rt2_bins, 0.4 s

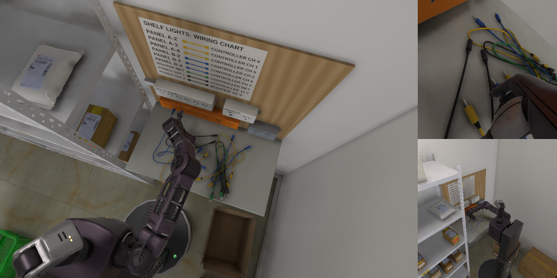R 570 -106 882, 7 20 -98, -10 -97 -21, 58, tips 13 -9 104, 13 88 104, 5 37 62, -8 34 55, -18 33 50. Base. Camera 250 -314 1977, 31 10 -94, 31 -95 1

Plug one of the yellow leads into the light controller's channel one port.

0 128 128 130 120 130 148 84 128 133 128 127 124 129 128 128 128 128 128 128 128 128 128 128 128 128
